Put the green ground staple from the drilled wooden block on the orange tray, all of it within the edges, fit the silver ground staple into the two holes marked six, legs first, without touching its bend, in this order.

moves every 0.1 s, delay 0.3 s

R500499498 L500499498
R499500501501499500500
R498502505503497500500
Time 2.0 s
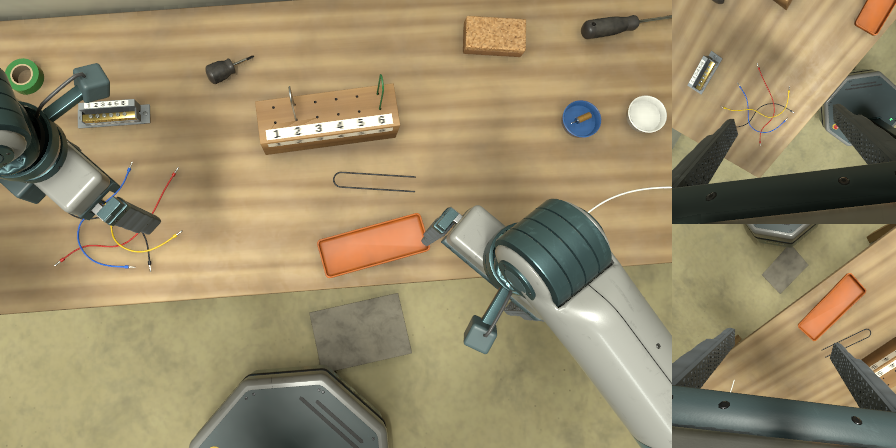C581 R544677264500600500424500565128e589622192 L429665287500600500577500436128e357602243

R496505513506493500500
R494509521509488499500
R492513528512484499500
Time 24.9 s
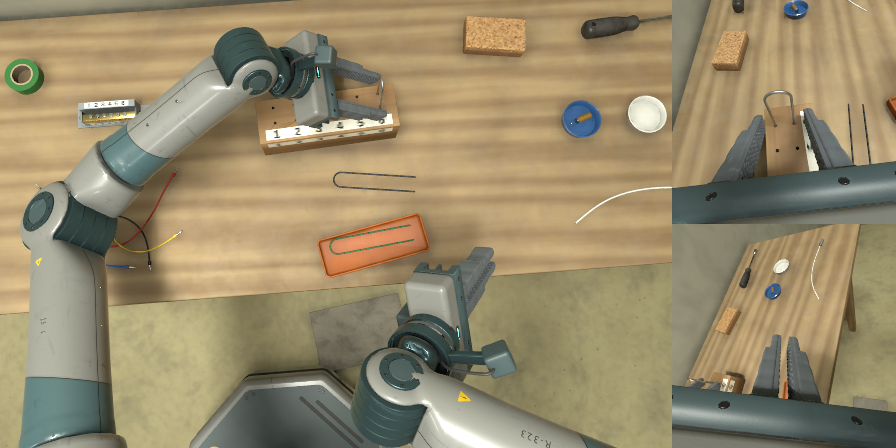C581 R549675268552566554522551417009e587616192 L515713338570571511516500401053e402685278

L468446494
L473453494
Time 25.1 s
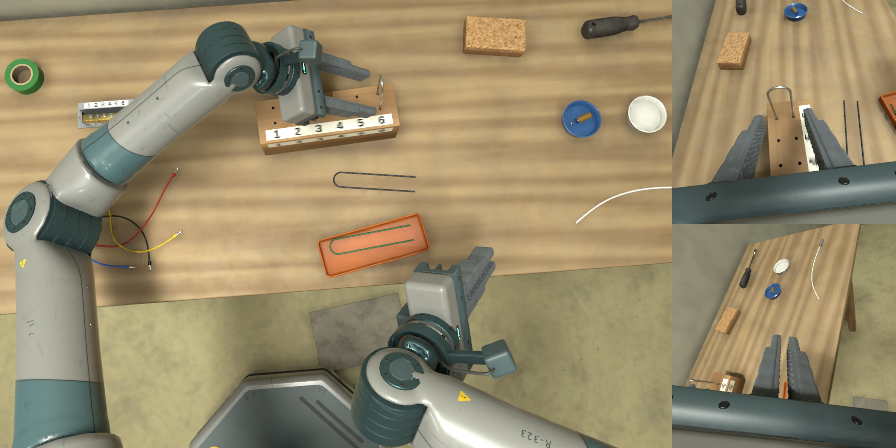C581 R548675268552566554522551417009e587616192 L509706337570571511516500401053e397681277

L480464495
L488479496
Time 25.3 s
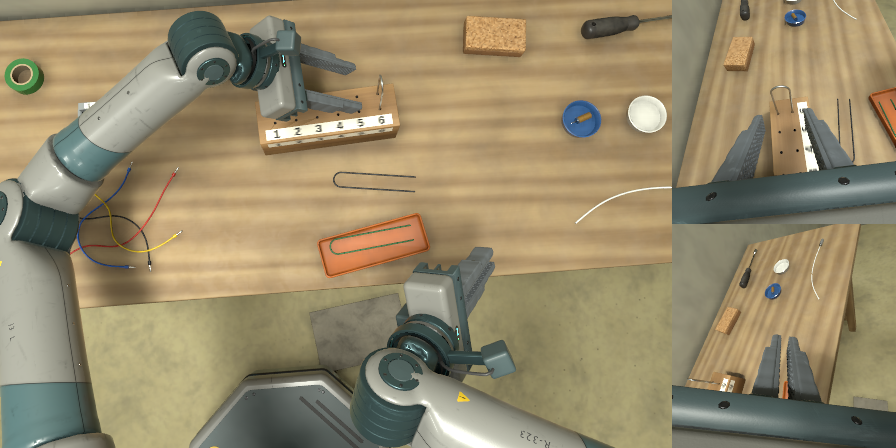C581 R548675268552566554522551417009e587616192 L503697336570570512516500401053e392675277

L495489498
hold
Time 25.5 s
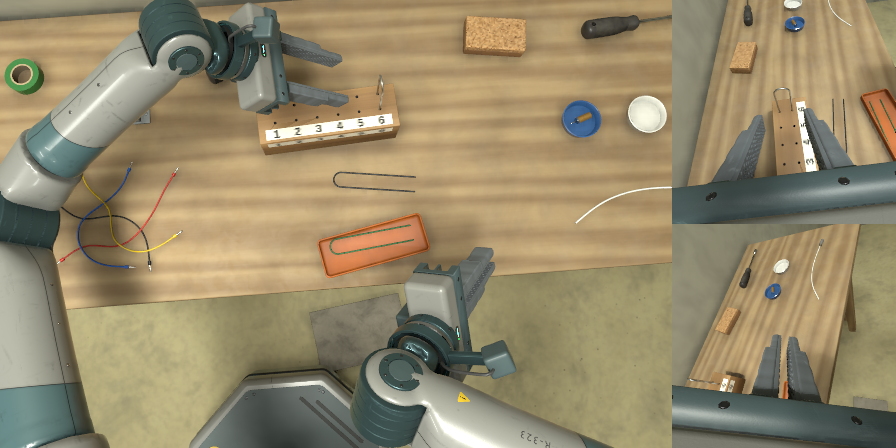C581 R548675268552566554522551417009e587616192 L498689335570571511516500401053e390672277

hold
hold
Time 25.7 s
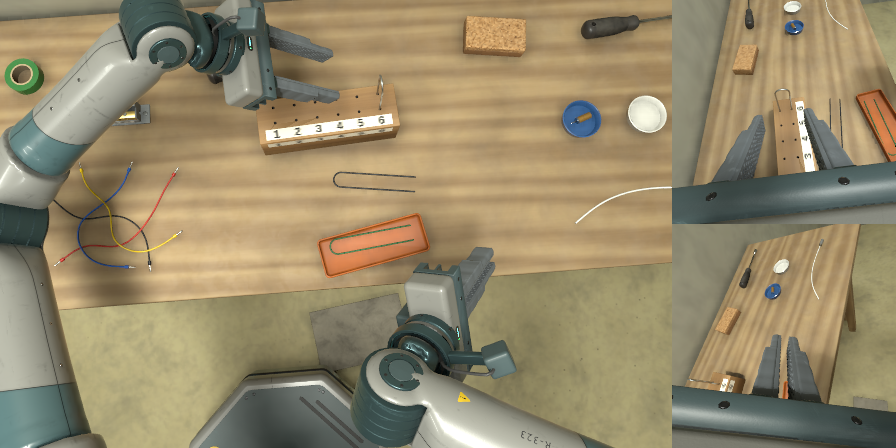C581 R548675268552566554522551417009e587616192 L496685335570571511516500401053e389671277

hold
hold
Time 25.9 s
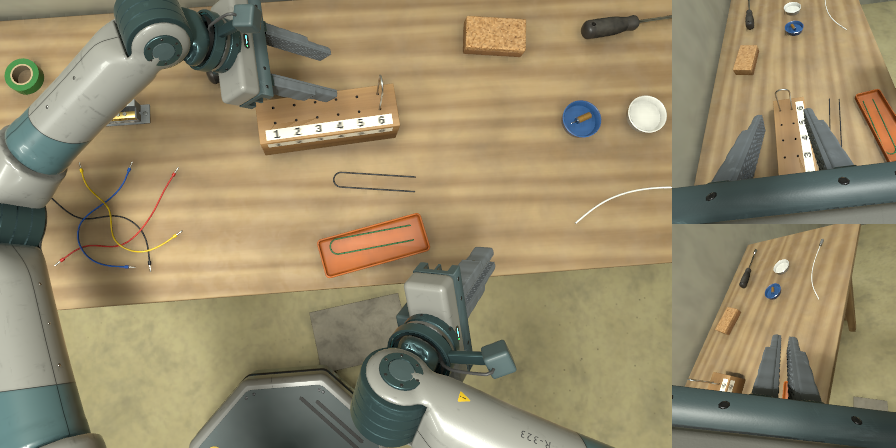C581 R548675268552566554522551417009e587616192 L496685335570571511516500401053e389671277

hold
hold
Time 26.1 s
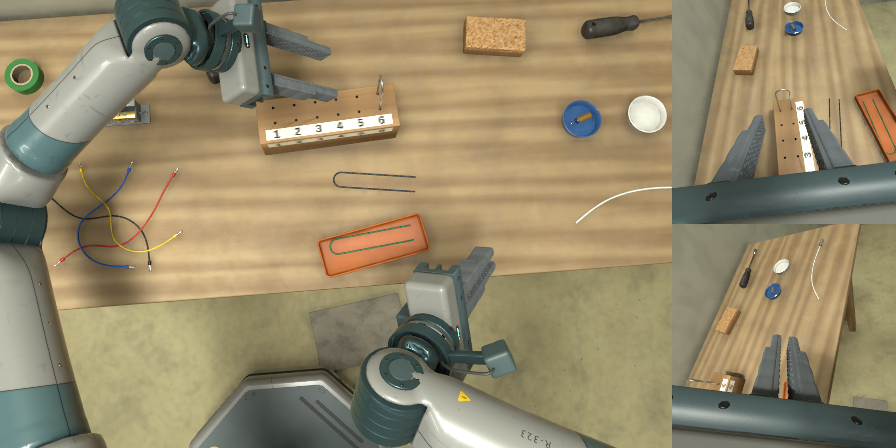C581 R548675268552566554522551417009e587616192 L496685335570571511516500401053e389671277

L501499498
hold
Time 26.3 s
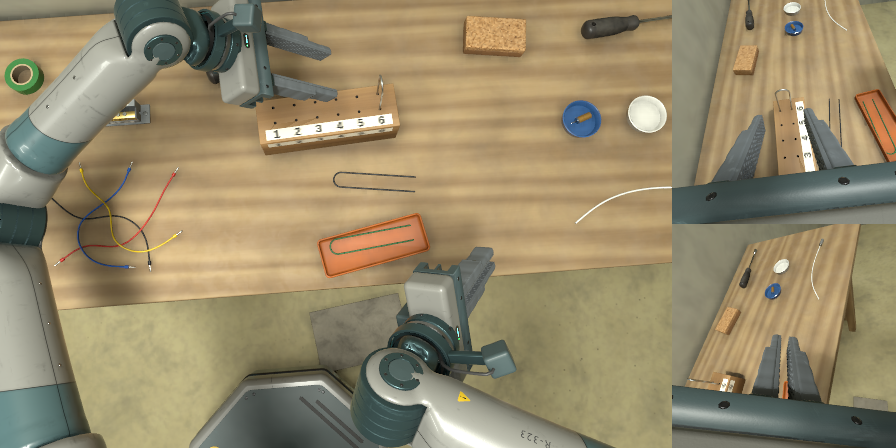C581 R548675268552566554522551417009e587616192 L496685335570571511516500401053e389671277

hold
hold
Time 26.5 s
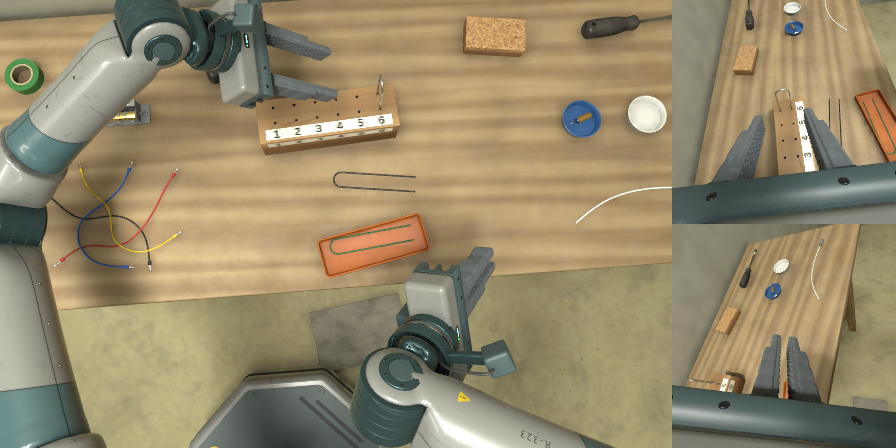C581 R548675268552566554522551417009e587616192 L496685335570571511516500401053e389671277

done
